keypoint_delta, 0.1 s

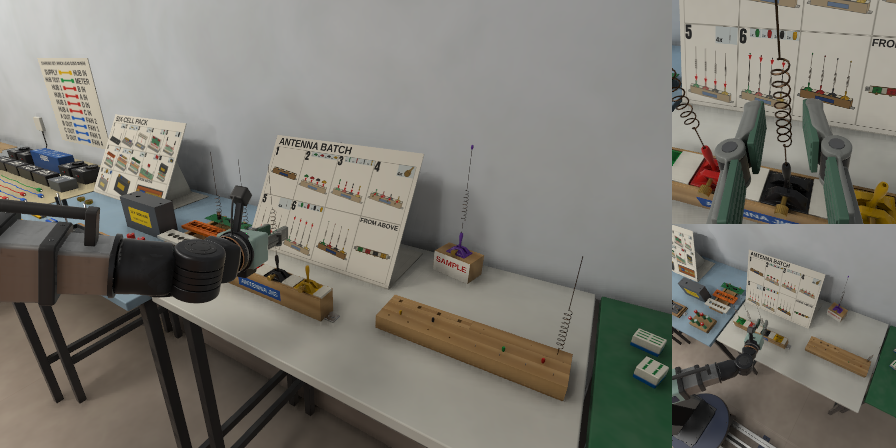R -127 324 686, 32 19 93, 95 0 -32, 26. Base. Camera 476, -1 41 91, 100 2 0

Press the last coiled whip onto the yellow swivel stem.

R499500496499500501499500501 B500500500
